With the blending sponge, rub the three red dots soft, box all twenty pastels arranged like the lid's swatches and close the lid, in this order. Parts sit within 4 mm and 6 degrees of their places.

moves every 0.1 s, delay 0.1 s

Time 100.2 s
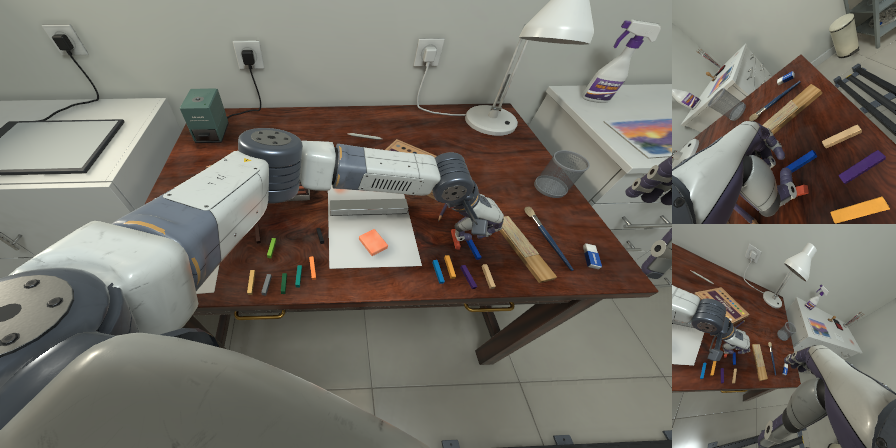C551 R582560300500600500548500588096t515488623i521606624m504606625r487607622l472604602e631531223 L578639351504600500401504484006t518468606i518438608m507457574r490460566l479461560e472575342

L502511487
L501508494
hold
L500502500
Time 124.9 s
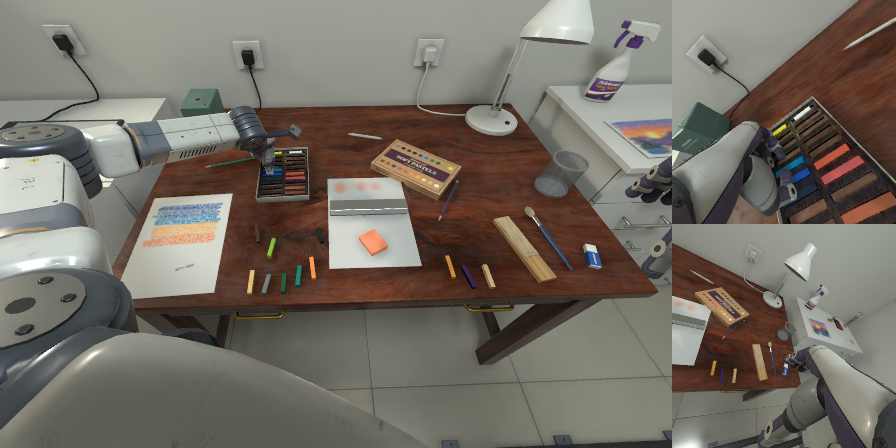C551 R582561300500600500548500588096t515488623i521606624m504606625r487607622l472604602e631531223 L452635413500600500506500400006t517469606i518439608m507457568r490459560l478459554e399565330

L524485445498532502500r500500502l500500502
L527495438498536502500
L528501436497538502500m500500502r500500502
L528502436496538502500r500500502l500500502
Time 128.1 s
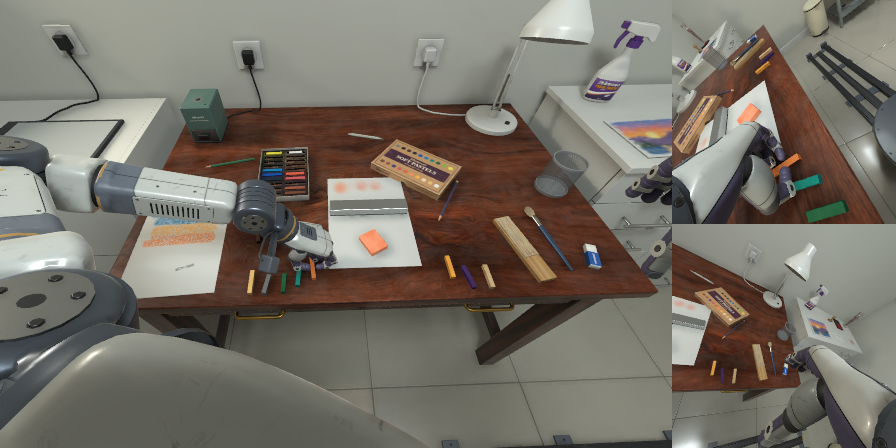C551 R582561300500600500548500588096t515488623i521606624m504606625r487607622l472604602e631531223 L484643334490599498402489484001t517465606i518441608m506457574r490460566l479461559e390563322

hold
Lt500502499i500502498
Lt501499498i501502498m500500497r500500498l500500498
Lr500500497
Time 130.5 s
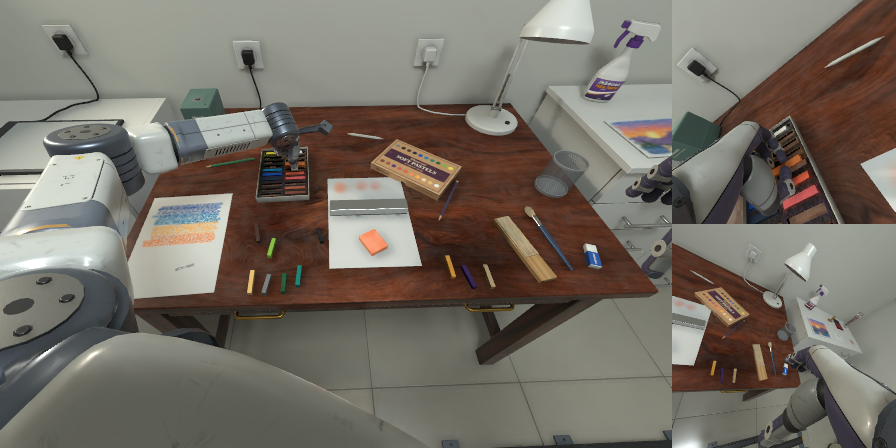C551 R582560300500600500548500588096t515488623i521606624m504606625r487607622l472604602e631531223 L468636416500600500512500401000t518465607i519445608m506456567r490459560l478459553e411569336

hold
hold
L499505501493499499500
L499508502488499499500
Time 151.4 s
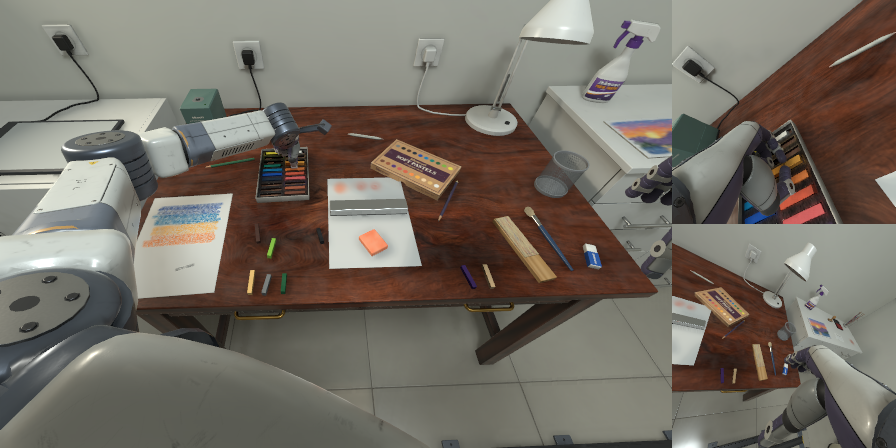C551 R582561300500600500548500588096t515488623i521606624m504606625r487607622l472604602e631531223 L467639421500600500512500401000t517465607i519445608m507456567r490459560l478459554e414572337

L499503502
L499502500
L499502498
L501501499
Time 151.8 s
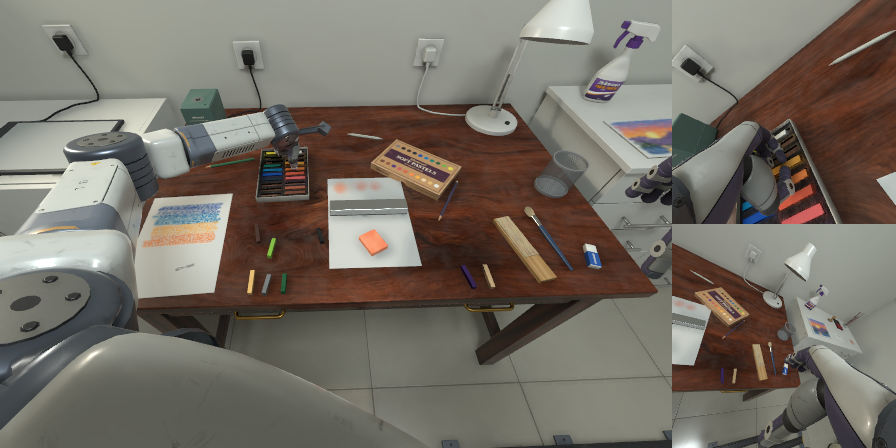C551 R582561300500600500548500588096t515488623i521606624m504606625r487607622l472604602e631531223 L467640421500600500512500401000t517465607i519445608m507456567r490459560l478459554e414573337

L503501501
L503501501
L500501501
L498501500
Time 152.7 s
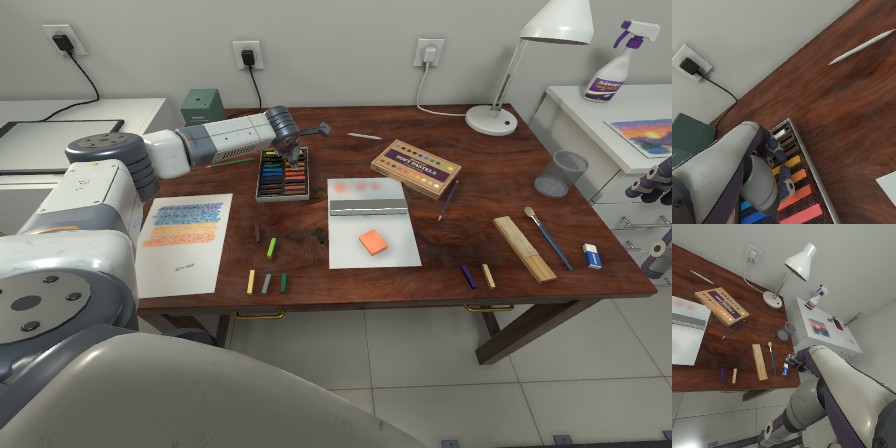C551 R582561300500600500548500588096t515488623i521606624m504606625r487607622l472604602e631531223 L467640421500600500512500401000t517465607i519445608m507456567r490459560l478459554e414573337

Lt500502500i500498500
L500497500t500505501i500495499
L501490499t499504500i499494500m500500501r500500501l500500501
L505481496500502500500t499501500m500501504r500500502l500501502
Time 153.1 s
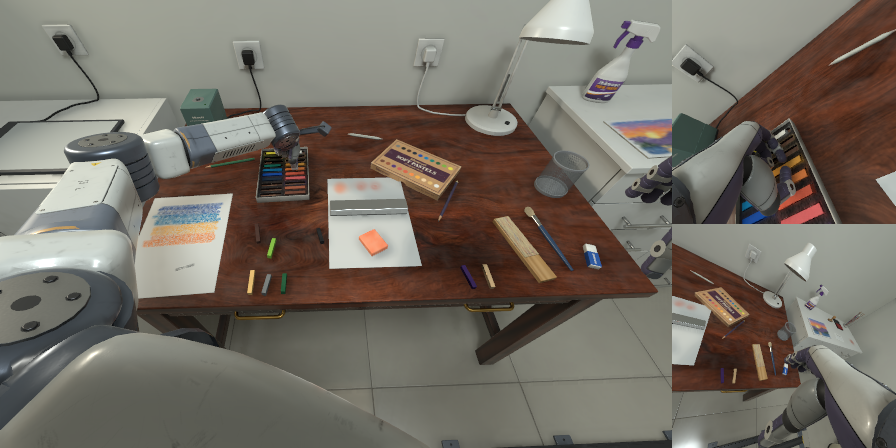C551 R582561300500600500548500588096t515488623i521606624m504606625r487607622l472604602e631531223 L467640421500600500512500401002t518466607i519443608m507456567r490459560l478459554e414573337

L521476483500508500500t500499499m500501505l500501504e493490499
L538477469500516500500i500499500m499500505r500500502e493490499
L551486457500521500500m499500502r500500502l501501503e497494500
L555495453500524500500m500500502r500500502l500500502
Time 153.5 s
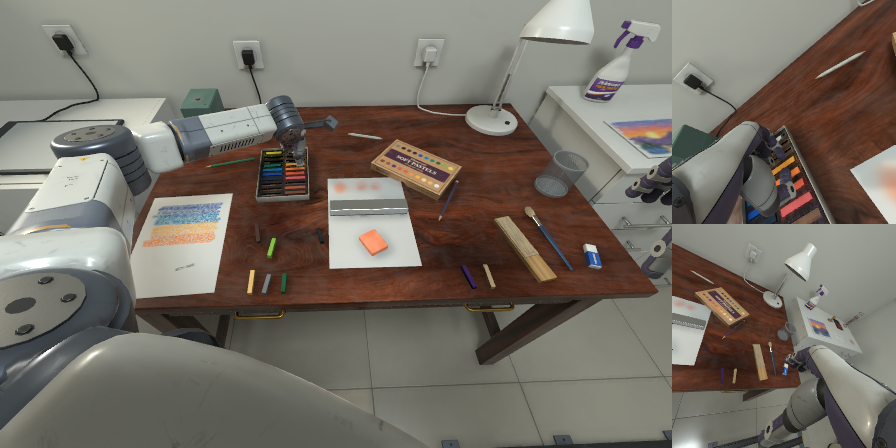C551 R582561300500600500548500588096t515488623i521606624m504606625r487607622l472604602e631531223 L475631415500600501501501400005t517467606i518438608m507457571r490459562l478460557e412569337

L558501452500525499500m500500502r500500502
L558502452500524499500r500500502l500500501
L559501452500524499500r500500502e517505507
L558500452500524500500e520504508
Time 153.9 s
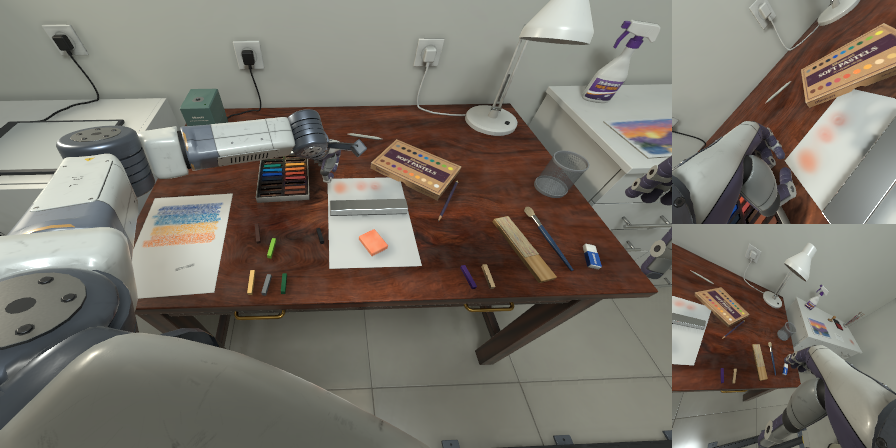C551 R582561300500600500548500588096t515488623i521606624m504606625r487607622l472604602e631531223 L498630396501600501468501405005t517467606i518438608m506457574r490459564l478461559e414571338

L558500452500525500500e524505509
L558501451500525499500e528506509
L557501452500524499500
L557500452500524499500
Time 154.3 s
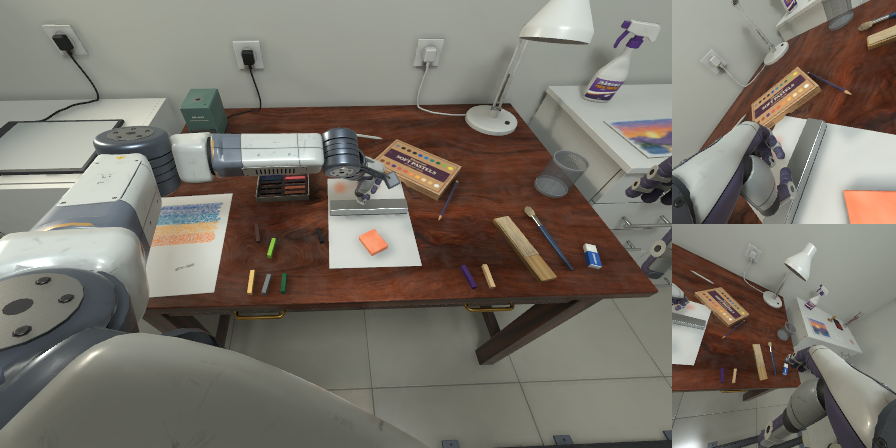C551 R582561300500600500548500588096t515488623i521606624m504606625r487607622l472604602e631531223 L524631374501600501435502424005t518467606i518438608m506457574r490459566l478461560e427573342

L558501452500524500500
L557501453500524500500e544506506
L557500453500524499500e546502505
L554500456501523499500e546502502
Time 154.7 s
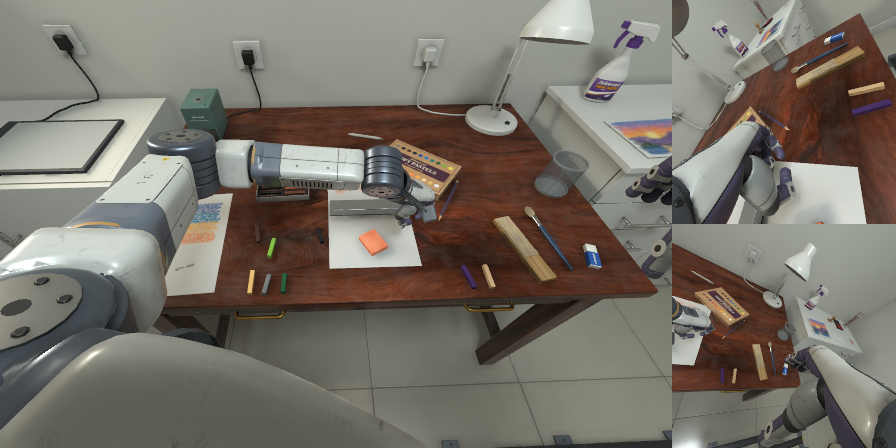C551 R582561300500600500548500588096t515488623i521606624m504606625r487607622l472604602e631531223 L547631354502600501413502450005t518467606i518438608m506457574r490459566l478461560e444576345

L549503459501521499500e544502500
L541506466500517499500
L528512476500512499500
L516514486500507500500
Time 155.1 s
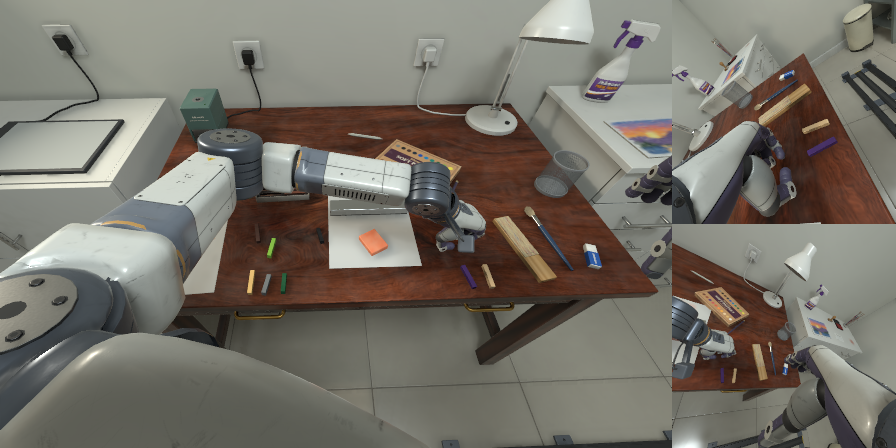C551 R582561300500600500548500588096t515488623i521606624m504606625r487607622l472604602e631531223 L564632340503600501404503474005t518467606i518438608m506457574r490459566l478461560e458576344

L506512494
L502507498
hold
hold
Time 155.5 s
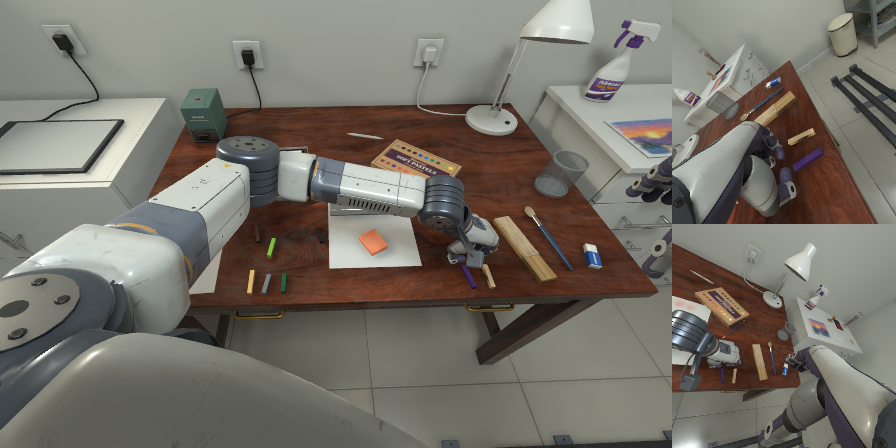C551 R582560300500600500548500588096t515488623i521606624m504606625r487607622l472604602e631531223 L569636336503600501402503480005t518467606i518438608m506457574r490459566l478461560e462579343

hold
L501504494
L503508488
L504511483
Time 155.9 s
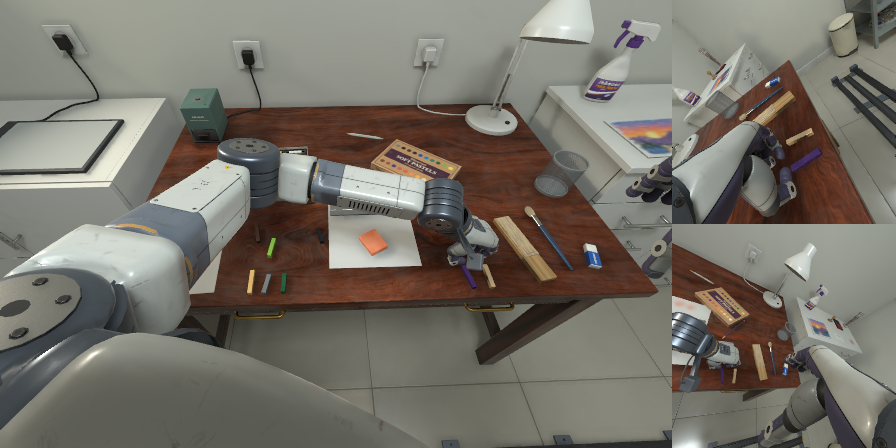C551 R582560300500600500548500588096t515488623i521606624m504606625r487607622l472604602e631531223 L569638334503600501402503480005t518467606i518438608m506457574r490459566l478461560e463580342

L503511484
L502510488
L501508494
hold
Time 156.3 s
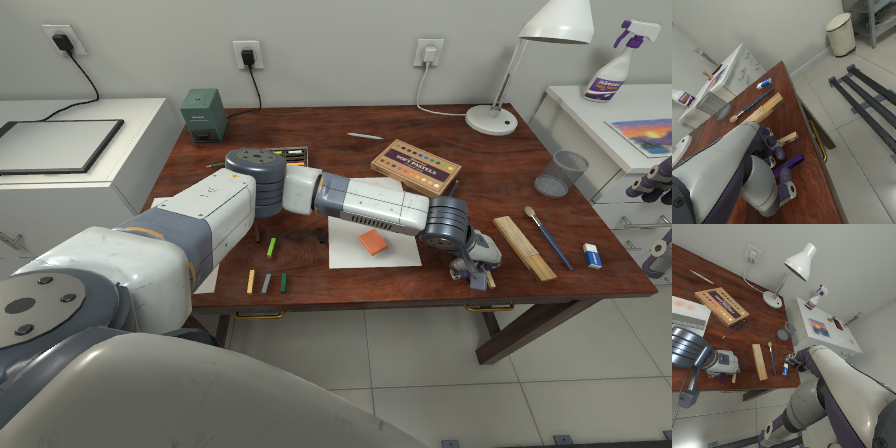C551 R582560300500600500548500588096t515488623i521606624m504606625r487607622l472604602e631531223 L570642329503600501402503480005t518467606i518438608m506457574r490459566l478461560e464583341

hold
L500500500
hold
hold
Lt500496500i501506499
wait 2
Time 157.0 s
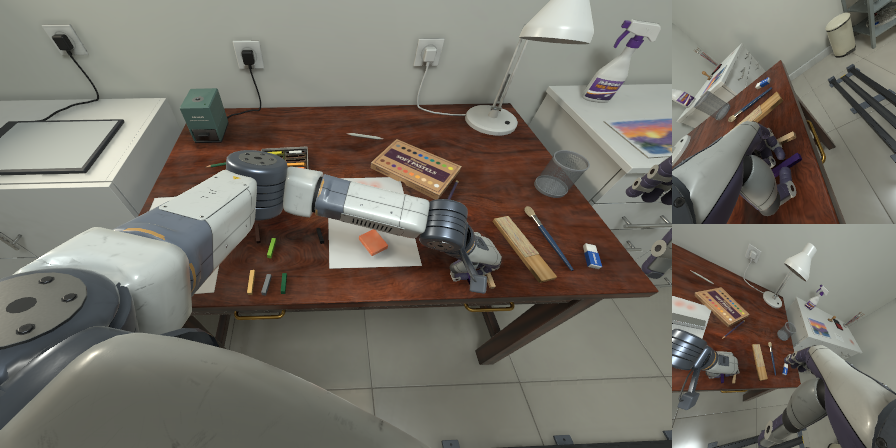C551 R582560300500600500548500588096t515488623i521606624m504606625r487607622l472604602e631531223 L570643329503600501402503480002t518466606i518441608m506457574r490459566l478461560e465584341

Lt500498500i500505500
Lt500503500i499500500
Lt500501499i500502499m500500499r500500499l501500499
L500495500t500500498m500500497r500500497l501500497
L500486500t500497499i500503499
L492475506500497500500m500500497r500500497
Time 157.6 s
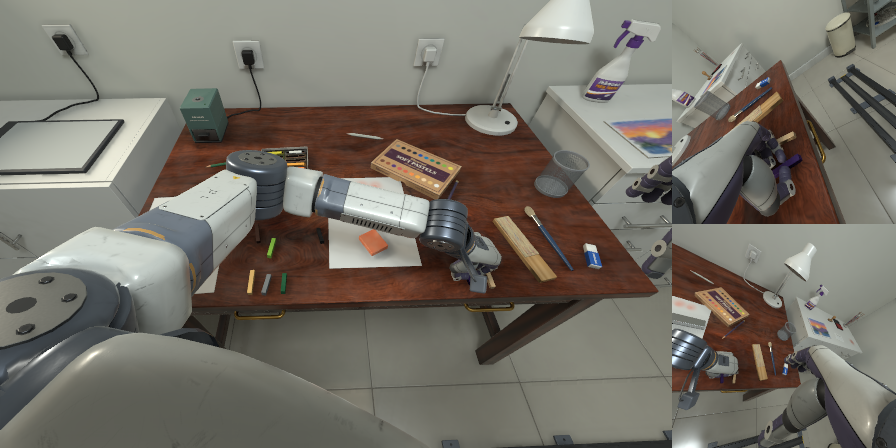C551 R582560300500600500548500588096t515488623i521606624m504606625r487607622l472604602e631531223 L570642329503600501402503480000t517465605i519444607m506457573r490459565l479461558e464584341

L477467516499491500500m500500497r500500497l500500498e476482510
L461471528499484500500i501503499m500500497l500500498e463485509
L448483537500478500500t501497499m500500497r500499498l500499498e451490506
L442496540499476501500r499499498e447495501
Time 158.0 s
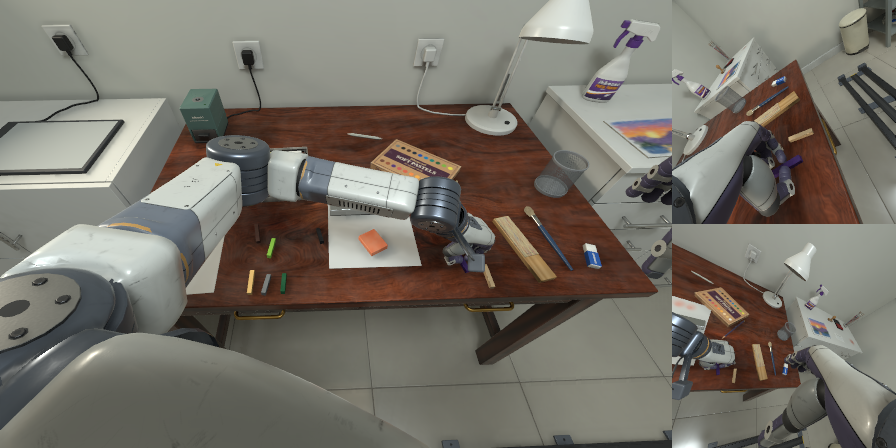C551 R582561300500600500548500588096t515488623i521606624m504606625r487607622l472604602e631531223 L562631335503600501405503468000t517465606i519445608m506456569r490459561l479461555e456578344

L439500543499474501500t501496498l500499499
L440500543499474501500
L440501542500475501500
L439500544500475501500e453492490
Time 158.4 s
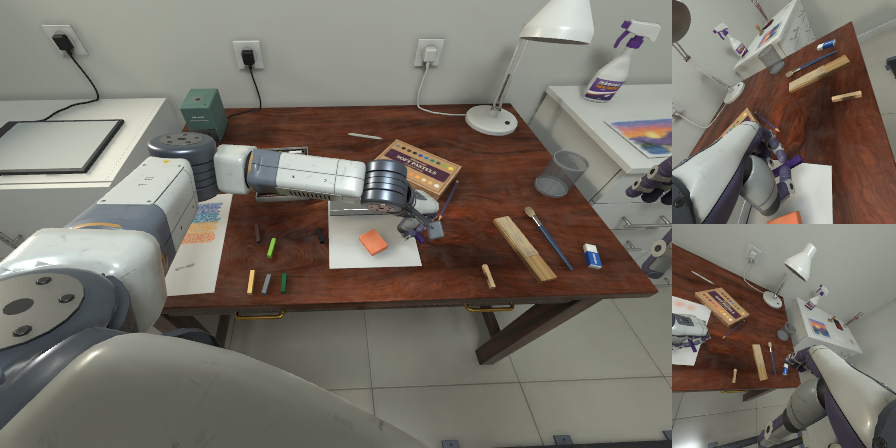C551 R582560300500600500548500588096t515488623i521606624m504606625r487607622l472604602e631531223 L539630351502600501422502438000t518465606i519445608m506456567r490459559l478460554e435577343

L441500542500475501500e459489490
L441500543499475501500e463489489
L440500543499474501500e466490488
L440500543500475501500e469492487
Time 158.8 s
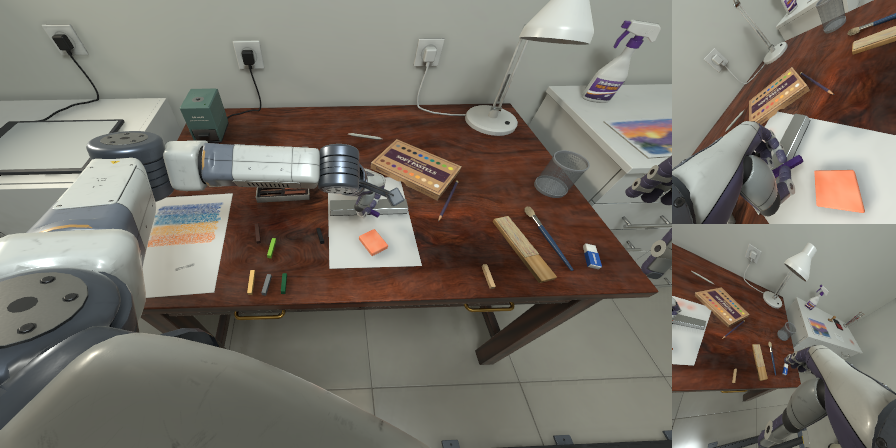C551 R582561300500600500548500588096t515488623i521606624m504606625r487607622l472604602e631531223 L514629369501600501448502415000t518465606i519445608m506456567r490459559l478460554e418573339

L440500543500475501500e473491488
L441500542500475500500e478492489
L442500541500475500500e482491491
L446503538500477501500
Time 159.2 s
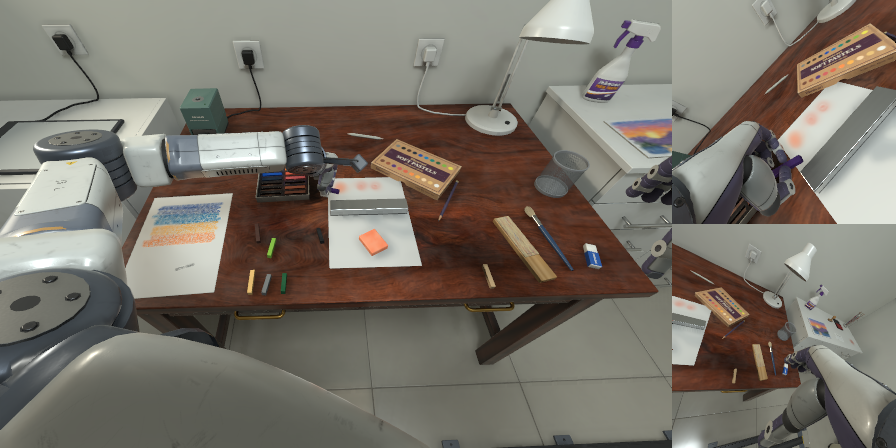C551 R582560300500600500548500588096t515488623i521606624m504606625r487607622l472604602e631531223 L487629388501600501485501401000t518465606i519445608m506456567r490459559l478460554e405569333

L454508533499481501500
L466513525500486501500
L479518515500491501500
L491516506
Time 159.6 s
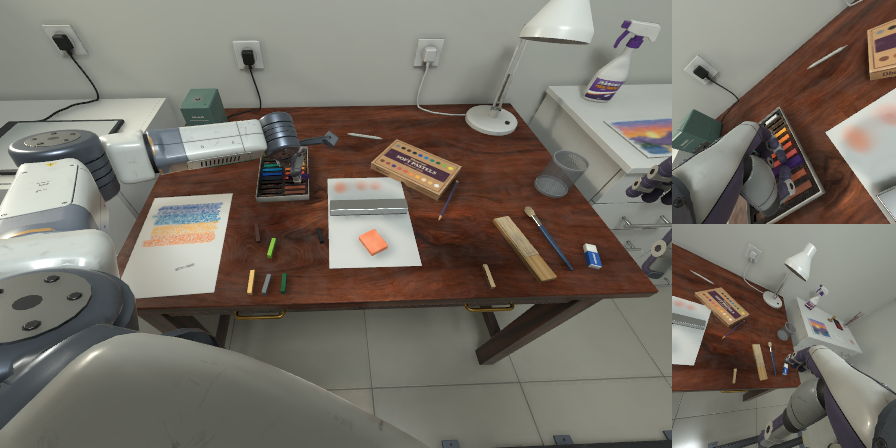C551 R582560300500600500548500588096t515488623i521606624m504606625r487607622l472604602e631531223 L471632400500600500508500400000t518465606i519445608m506456567r490459559l478460554e403568332

L498511502
L500505500
hold
hold
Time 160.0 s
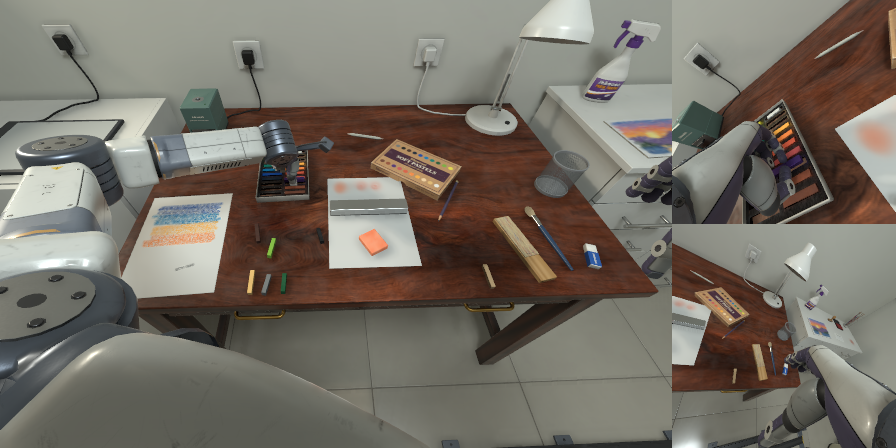C551 R582560300500600500548500588096t515488623i521606624m504606625r487607622l472604602e631531223 L468637401499600500512500401000t518465606i519445608m506456567r490459559l478460554e403570332

hold
L500503501
L501506502499500500500
L501507502
L501505501
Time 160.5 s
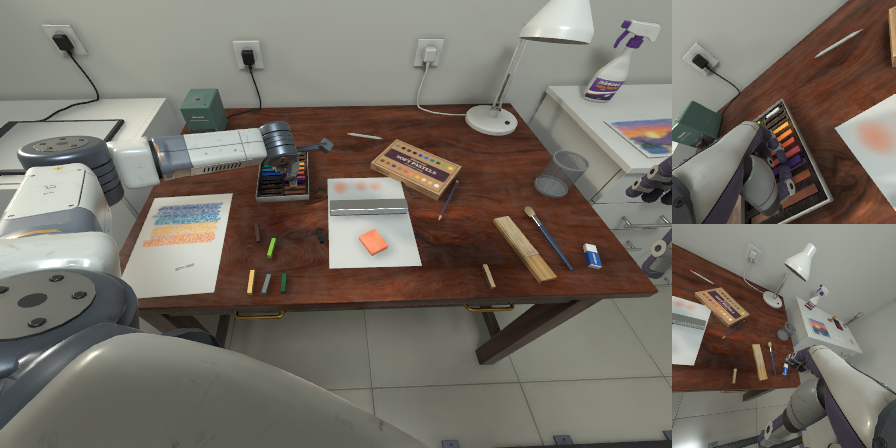C551 R582560300500600500548500588096t515488623i521606624m504606625r487607622l472604602e631531223 L468638402499600500512500401000t518465606i519445608m506456567r490459559l478460554e404571332

L500503499
L501503498
L501503499
L501503501
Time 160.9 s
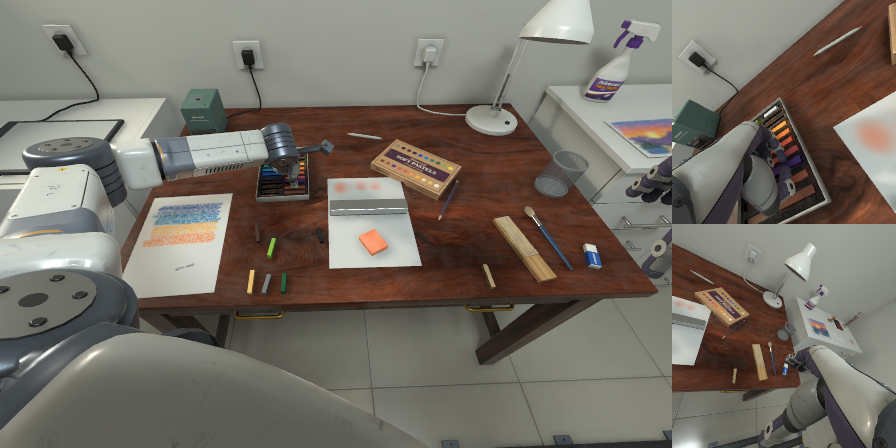C551 R582560300500600500548500588096t515488623i521606624m504606625r487607622l472604602e631531223 L469639402499600499512499401000t518465606i519445608m506456567r490459559l478460554e404571332

L498501502
L497500500
hold
L500500500
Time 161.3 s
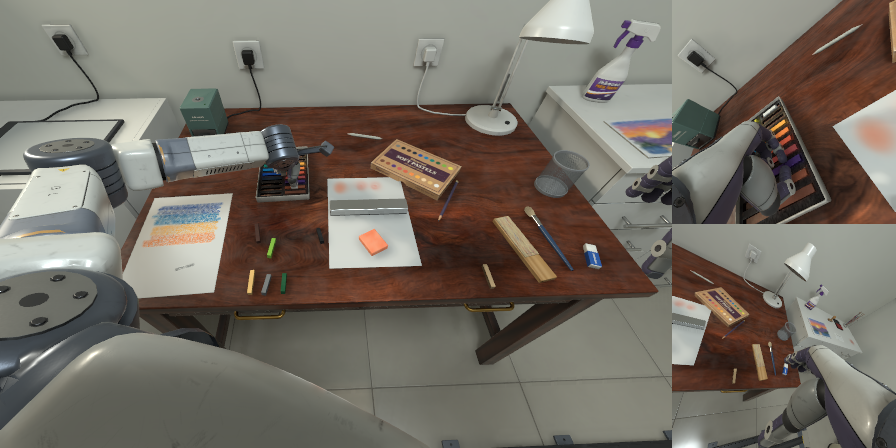C551 R582560300500600500548500588096t515488623i521606624m504606625r487607622l472604602e631531223 L468640402499600499512499401000t518465606i519445608m506456567r490459559l478460554e404571332

L501500500
hold
hold
L500499500t500498499i500502499
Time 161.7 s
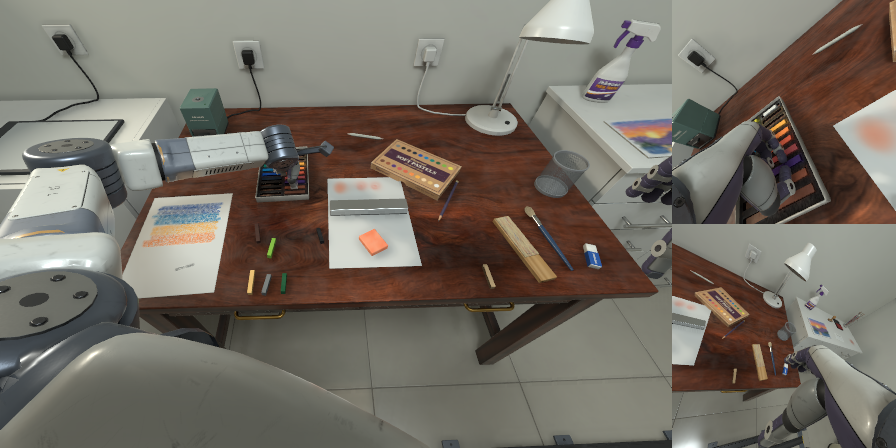C551 R582560300500600500548500588096t515488623i521606624m504606625r487607622l472604602e631531223 L468640402499600499512499401000t518465606i519445608m506456567r490459559l478460554e404571332

Lt501500500i500501500
L500498500t500502500i500498500
L500497500t500505500i500495500
L500489498500501499500t500504500i500493500m500500501r500500501l500500501
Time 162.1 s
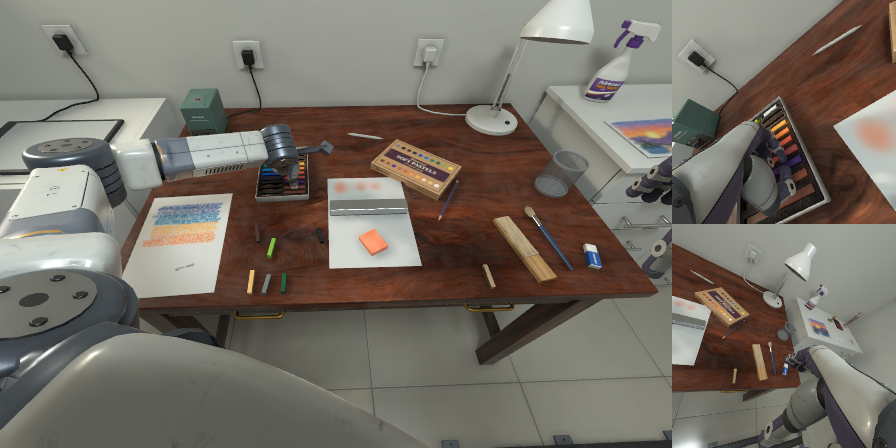C551 R582560300500600500548500588096t515488623i521606624m504606625r487607622l472604602e631531223 L468640402499600499512499401001t518466606i519444608m506456567r490459559l478460554e404571332

L500480493500505500500t500501500i499495500m500500504r500500502l500500502
L501476473500519500500m500500505r500500503
L501479452500534500500m500500505r500500503
L500488436499544500500r500500503l500500502
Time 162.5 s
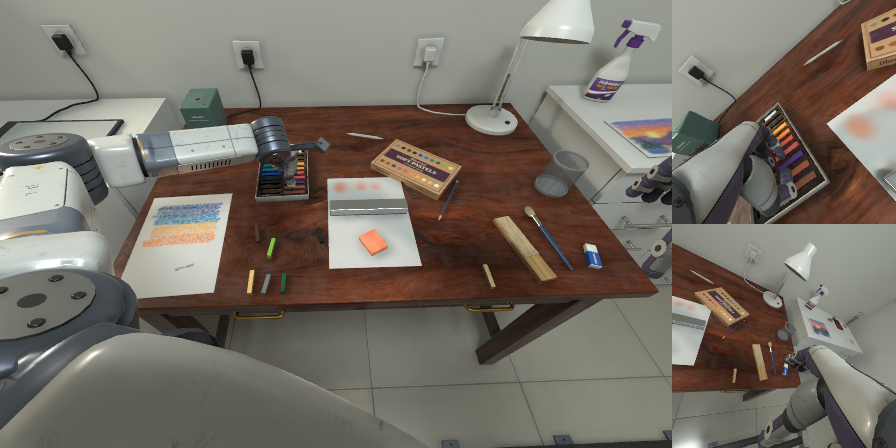C551 R582561300500600500548501588096t515488623i521606624m504606625r487607622l472604602e631531223 L469632395499600499495499400006t518468606i518438608m506457571r490459562l478460556e399568329

L500496431499548501500m500500502
L501501428499550501500r500500502
L502501429499551500500m500500501r500500502l501500501
L501502431498549500500
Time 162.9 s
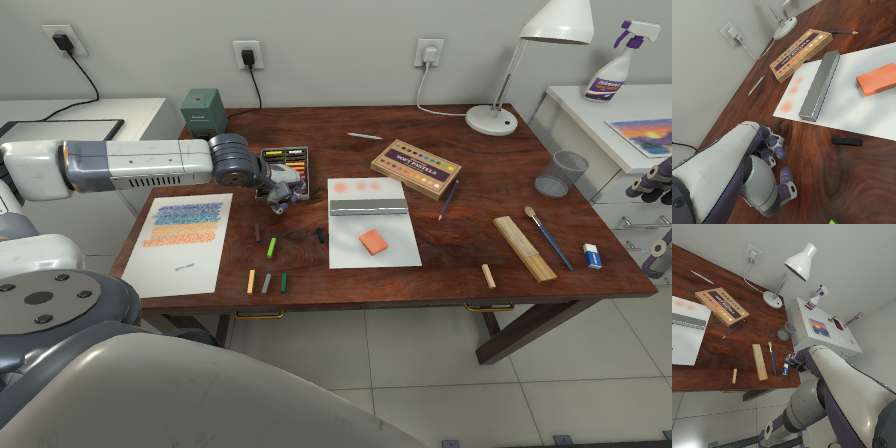C551 R582560300500600500548500588096t515488623i521606624m504606625r487607622l472604602e631531223 L469630364497600500428498431006t518468606i518438608m506457574r490459565l478460558e382557313

L501502433498547500500r500501501
L501504439498543500500r500501501l500501501
L501507449499536499500
L501512463499526500500
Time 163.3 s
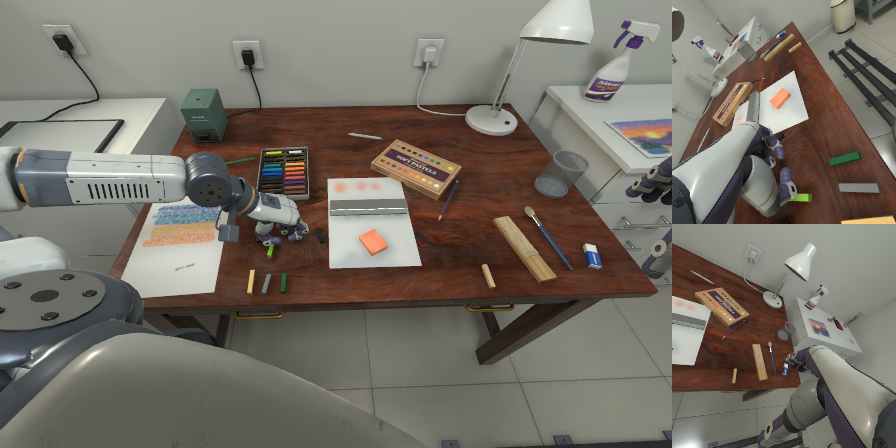C551 R582560300500600500548500588096t515488623i521606624m504606625r487607622l472604602e631531223 L469632340496600501402497482006t518468606i518438608m506457574r490460566l478460559e377552307

L500515476499517500500
L500512489l501500501
L500508496499503500500
hold
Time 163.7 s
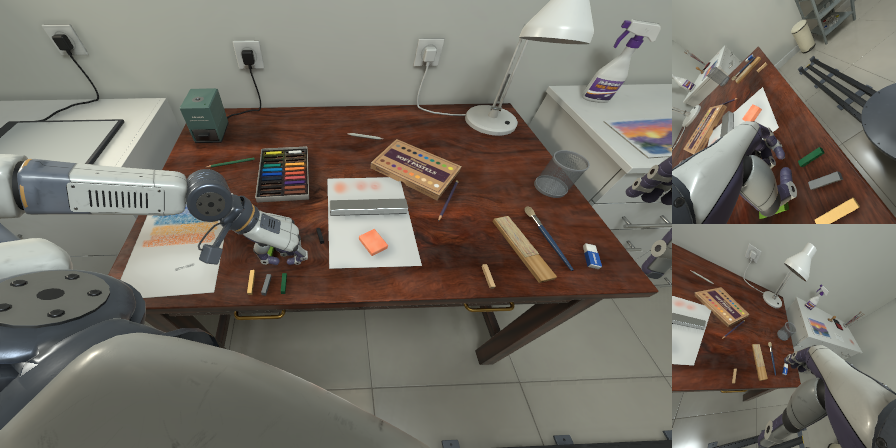C551 R582560300500600500548500588096t515488623i521606624m504606625r487607622l472604602e631531223 L469636334496600501400496497006t518468606i518438608m506457574r490460566l479461559e378553308

hold
hold
L500504493
L500508485500501500500
L500512479
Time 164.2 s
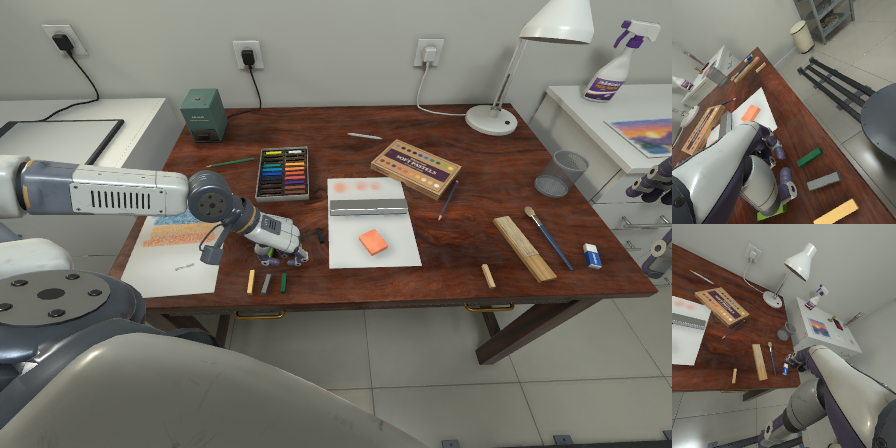C551 R582560300500600500548500588096t515488623i521606624m504606625r487607622l472604602e631531223 L469637332496600500400496498006t518468606i518438608m506457574r490460566l479461560e378553308

L501512480
L501511485
L501508492
L500505497
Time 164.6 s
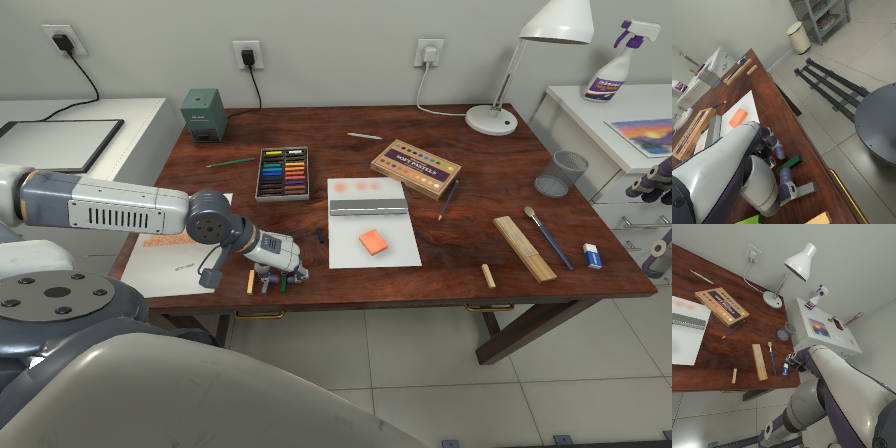C551 R582560300500600500548500588096t515488623i521606624m504606625r487607622l472604602e631531223 L470641325496600500400496499006t518468606i518438608m506457574r490460566l479461560e378554308

hold
L499500500
hold
hold
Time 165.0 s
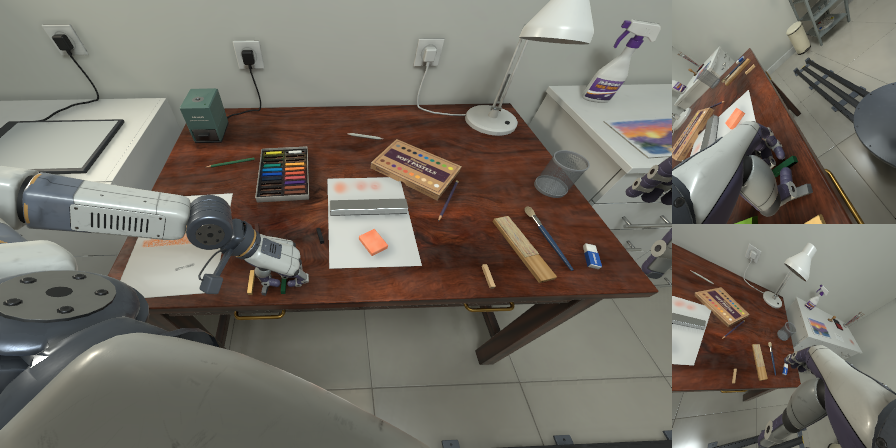C551 R582560300500600500548500588096t515488623i521606624m504606625r487607622l472604602e631531223 L469643325496600500400496499006t518468606i518438608m506457574r490460566l479461560e378554308

Lt499495500i500505500
hold
Li500505500
Li501506499
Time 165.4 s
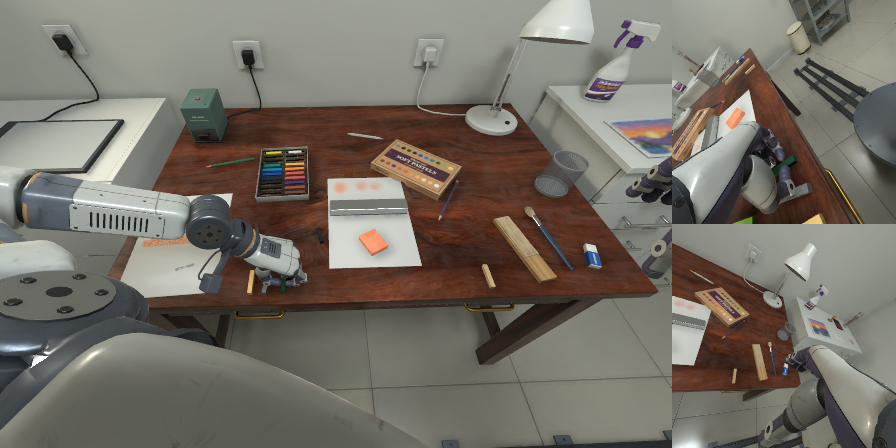C551 R582560300500600500548500588096t515488623i521606624m504606625r487607622l472604602e631531223 L469643325496600500400496499000t517464606i518442608m506457574r490460566l479461560e378554308

Lt500504500i500501499
Lt501501499i501503498m500500499r500500499l500500499
L500495500t501499498m500500497r500500497l500500497
L500485500i500503499
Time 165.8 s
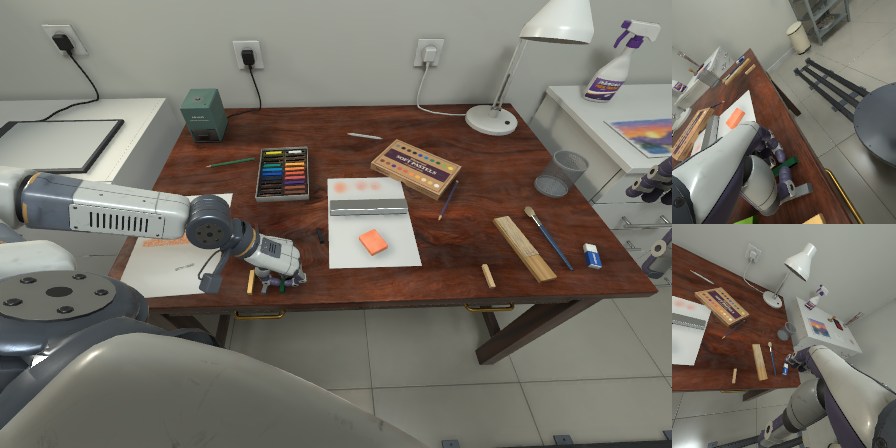C551 R582560300500600500548500588096t515488623i521606624m504606625r487607622l472604602e631531223 L469642325496600500400496499000t518466606i519444607m506457573r490460566l479461559e378554308

L498474511500495500500t500497499i500503499m500500497r500500497
L495467530500486500500m500500497r500500497l501500498
L490471551500475499500m500500497l501499498
L487484567500468499500m500500497r500499497l500499498
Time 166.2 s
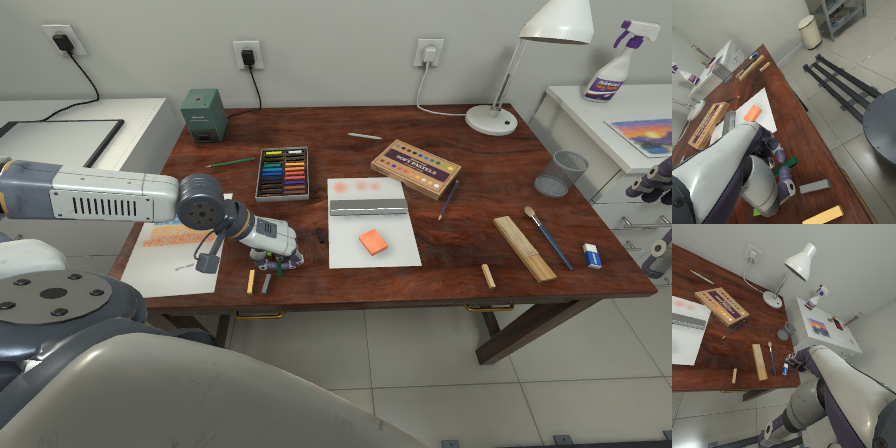C551 R582560300500600500548500588096t515488623i521606624m504606625r487607622l472604602e631531223 L468632332496600500401496486000t518465606i519445608m507457569r490460562l479461556e376551305

L485496574501464499500l500499498
L486499577501463500500
L485500578501462500500
L485500578501462500500
